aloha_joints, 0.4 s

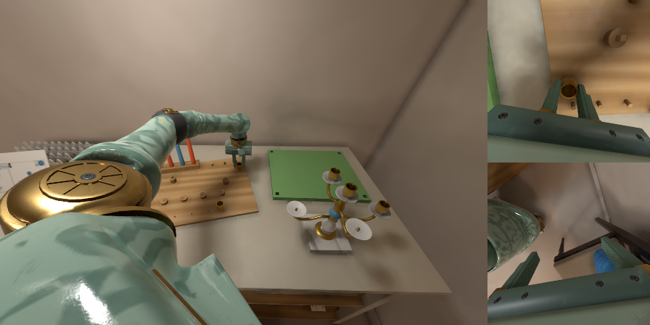R joints -2 8 25 113 139 139 72, 304 -399 772, 0 0 -100, 58 -82 0, 110. L joints 74 60 -89 56 115 -82 65, 493 547 845, -1 0 -100, -71 70 0, 28. Torso joints 345. Base. Head 50 41. Camera 118 65 1389, 48 58 -66, 77 -64 0
[1.298, 1.050, -1.550, 0.978, 2.000, -1.433, 1.127, 0.25, -0.041, 0.142, 0.430, 1.980, 2.423, 2.417, 1.256, 1.00, 0.345, 0.000, 0.000, 0.000, 0.874, 0.717]

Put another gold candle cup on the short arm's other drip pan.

[1.324, 1.074, -1.548, 1.025, 2.002, -1.468, 1.166, 0.16, -0.042, 0.142, 0.431, 1.980, 2.424, 2.417, 1.255, 1.00, 0.345, 0.000, 0.000, 0.000, 0.874, 0.717]
